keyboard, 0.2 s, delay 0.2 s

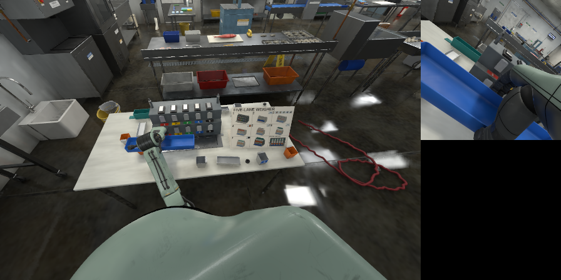R -297 682 517, -2 99 16, -9 -16 98, 80, tips 20 7 149, 27 106 150, 5 106 150, -17 106 145. Base. Head -38 52. Camera 872, 0 79 62, 100 0 0

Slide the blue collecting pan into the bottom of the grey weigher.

> d29 r29 w16 e1 x15 thumb -2 0 0 ring 1 -1 0
